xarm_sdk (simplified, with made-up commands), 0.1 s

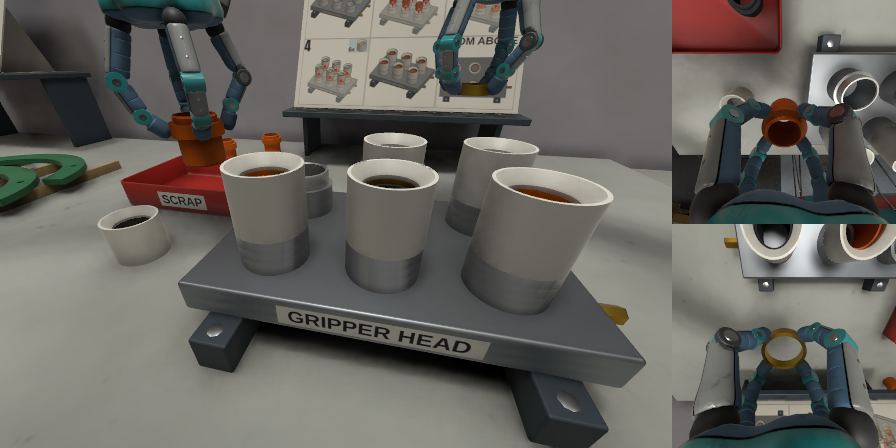R 535 -82 183, 0 1 -100, 74 68 1, 43, tips 0 -28 122, 28 0 123, 0 28 123, -28 0 123. L 412 196 153, 0 0 -100, 68 -73 1, 42, tips 0 28 123, 28 0 122, 0 -28 123, -28 0 122. Base. Head 10 31. Camera 166 15 200, 84 14 -52, 17 -99 0
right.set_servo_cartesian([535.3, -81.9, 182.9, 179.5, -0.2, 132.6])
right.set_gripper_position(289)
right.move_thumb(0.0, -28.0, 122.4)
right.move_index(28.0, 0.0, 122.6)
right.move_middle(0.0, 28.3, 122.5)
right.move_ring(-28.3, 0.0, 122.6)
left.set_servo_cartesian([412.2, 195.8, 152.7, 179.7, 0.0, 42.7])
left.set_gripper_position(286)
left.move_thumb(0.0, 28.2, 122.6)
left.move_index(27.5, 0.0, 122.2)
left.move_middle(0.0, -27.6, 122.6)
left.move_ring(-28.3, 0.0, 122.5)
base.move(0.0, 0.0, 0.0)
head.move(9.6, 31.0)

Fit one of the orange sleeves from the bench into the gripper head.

right.set_servo_cartesian([535.1, -82.0, 183.2, 179.5, -0.2, 132.6])
right.set_gripper_position(191)
right.move_thumb(0.0, -12.8, 116.0)
right.move_index(6.0, -4.0, 112.6)
right.move_middle(-1.0, 6.3, 112.6)
right.move_ring(-5.3, -4.0, 112.6)
left.set_servo_cartesian([419.7, 145.2, 164.2, 179.5, 0.1, 42.7])
left.set_gripper_position(186)
left.move_thumb(0.0, 13.2, 116.6)
left.move_index(5.7, 0.0, 113.2)
left.move_middle(0.0, -4.8, 112.7)
left.move_ring(-5.4, 0.0, 112.6)
head.move(9.7, 30.9)
